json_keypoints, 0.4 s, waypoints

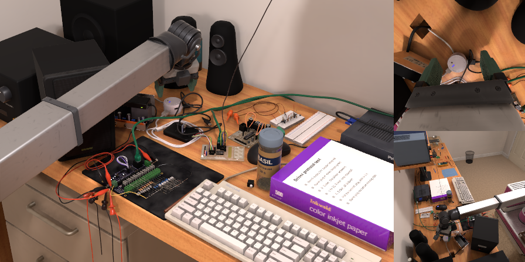R 97 -1178 817, 33 -18 -93, -48 -88 0, 80. Camera -924 -2 1661, 53 -66 -53, -78 -63 1
{"arm": {"points": [57.7, -1156.6, 928.7, 120.7, -1134.6, 817.2, 72.8, -1221.9, 817.4]}}

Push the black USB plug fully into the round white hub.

{"arm": {"points": [57.8, -1157.1, 915.1, 120.7, -1135.0, 803.6, 73.2, -1222.6, 803.9]}}
